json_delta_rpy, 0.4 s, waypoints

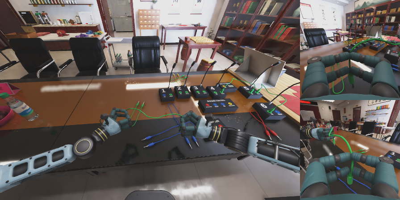R 413 -138 201, 54 83 -13, 84 -54 0, 0, tips 19 -6 109, 19 7 109, -19 8 109, -19 -8 109. L 458 108 202, 80 -60 -3, -60 -80 -1, 0, tips 19 5 109, 19 -7 110, -19 -8 110, -19 7 110. Base. Head 0 44. Camera 133 0 597, 72 -1 -69, -1 -100 0

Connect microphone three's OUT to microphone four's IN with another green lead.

{"right": {"position": {"x": 0.7, "y": -1.0, "z": 0.2}, "rotation": {"roll": 0.1, "pitch": 0.0, "yaw": 0.0}, "thumb": {"thumb_x": 0.0, "thumb_y": 3.7, "thumb_z": -2.4}, "index": {"index_x": 0.0, "index_y": -4.6, "index_z": -3.5}, "middle": {"middle_x": 0.0, "middle_y": -6.2, "middle_z": -4.2}, "ring": {"ring_x": 0.0, "ring_y": 6.1, "ring_z": -4.2}}, "left": {"position": {"x": 0.4, "y": -1.0, "z": -0.1}, "thumb": {"thumb_x": 0.0, "thumb_y": -4.1, "thumb_z": -3.1}, "index": {"index_x": 0.0, "index_y": 7.2, "index_z": -5.1}, "middle": {"middle_x": 0.0, "middle_y": 7.3, "middle_z": -5.4}, "ring": {"ring_x": 0.0, "ring_y": -7.2, "ring_z": -4.4}}, "base": {"forward": 58.2, "left": -105.4, "turn_left": -2.2}}
